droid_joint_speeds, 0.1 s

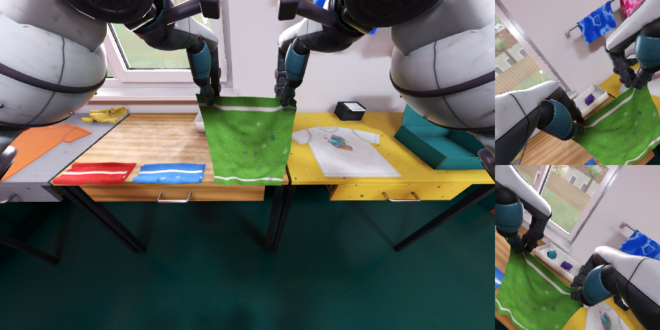R joints 117 42 -48 132 55 -103 62, 658 -85 1086, 27 6 -96, 95 16 28, 0, tips 22 49 154, 30 64 155, 6 63 155. L joints 118 42 -49 131 55 -103 61, 660 87 1086, 26 -4 -96, -95 16 -27, 0, tips 22 -49 155, 31 -66 156, 6 -63 156. Torso joints 266. Base. Head 0 42. Camera 266 0 1221, 74 0 -67, 0 -100 0

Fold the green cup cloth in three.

[-0.06, 0.01, -0.02, 0.01, -0.02, 0.02, 0.01, 1.00, 0.000, 0.000, 0.000, 0.000, 0.000, 0.000, 0.000, 0.000, 0.000, -0.07, 0.02, -0.03, 0.04, -0.06, 0.04, 0.01, 1.00, 0.000, 0.000, 0.000, 0.000, 0.000, 0.000, 0.000, 0.000, 0.000, 0.000, 0.000, 0.000, 0.00, 0.00, 0.00]
